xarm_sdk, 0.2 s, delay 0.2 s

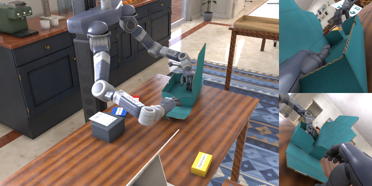R 525 -350 813, 25 58 -78, 17 76 63, 68, tips 15 5 125, 21 88 125, 4 88 125, -12 89 122, -28 91 109. L 541 -3 765, 18 -48 -86, -39 76 -51, 0, tips 60 -93 84, 23 -58 116, 5 -65 122, -12 -57 116, -31 -56 103. Base. Camera 820 -1570 1596, -31 82 -48, 94 34 -3
right.set_servo_cartesian([524.7, -350.2, 812.8, 141.1, 4.9, 163.2])
right.set_gripper_position(601)
right.move_thumb(14.7, 5.4, 124.8)
right.move_index(20.9, 88.2, 125.4)
right.move_middle(4.0, 88.3, 125.2)
right.move_ring(-12.3, 88.6, 121.6)
right.move_little(-28.1, 90.8, 108.6)
left.set_servo_cartesian([541.3, -2.7, 765.2, -149.3, -2.7, -154.4])
left.set_gripper_position(0)
left.move_thumb(60.0, -93.4, 83.9)
left.move_index(22.6, -58.1, 115.9)
left.move_middle(5.4, -64.6, 121.8)
left.move_ring(-11.8, -56.9, 116.3)
left.move_little(-31.5, -55.7, 103.3)
base.move(0.0, 0.0, 0.0)

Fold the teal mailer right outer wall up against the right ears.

right.set_servo_cartesian([527.5, -297.4, 798.7, 136.9, 3.8, 161.4])
right.move_thumb(14.7, 5.5, 124.8)
right.move_index(20.9, 87.8, 125.3)
right.move_middle(4.1, 88.5, 125.2)
right.move_ring(-12.3, 89.3, 121.5)
right.move_little(-28.1, 90.6, 108.7)
left.set_servo_cartesian([539.1, -4.6, 748.7, -150.8, -4.3, -155.1])
left.move_thumb(59.9, -93.3, 84.0)
left.move_index(22.6, -57.5, 115.8)
left.move_middle(5.2, -60.2, 122.5)
left.move_ring(-11.8, -55.7, 116.7)
left.move_little(-31.5, -56.2, 103.2)
